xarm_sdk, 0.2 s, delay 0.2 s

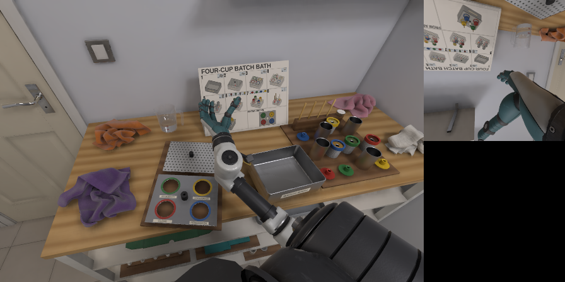R 472 -415 276, 45 -62 64, 85 10 -51, 96, tips 15 -23 117, 21 118 117, 4 119 118, -13 118 115, -28 112 96. Base. Head -37 45. Camera 61 -54 638, 56 -43 -71, -60 -80 1
arm.set_servo_cartesian([472.1, -414.7, 276.0, -38.8, 35.1, -108.4])
arm.set_gripper_position(850)
arm.move_thumb(14.9, -23.4, 117.1)
arm.move_index(20.9, 117.8, 116.6)
arm.move_middle(3.9, 118.9, 117.8)
arm.move_ring(-12.6, 118.4, 114.5)
arm.move_little(-27.9, 112.4, 96.4)
base.move(0.0, 0.0, 0.0)
head.move(-37.1, 44.6)

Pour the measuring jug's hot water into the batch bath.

arm.set_servo_cartesian([511.7, -404.9, 261.2, -41.7, 60.0, -116.0])
arm.move_thumb(15.0, -21.0, 117.5)
arm.move_index(20.8, 116.7, 116.6)
arm.move_middle(3.9, 116.5, 118.3)
arm.move_ring(-12.6, 116.9, 115.4)
arm.move_little(-28.6, 113.4, 95.0)
base.move(0.0, -0.2, 0.0)
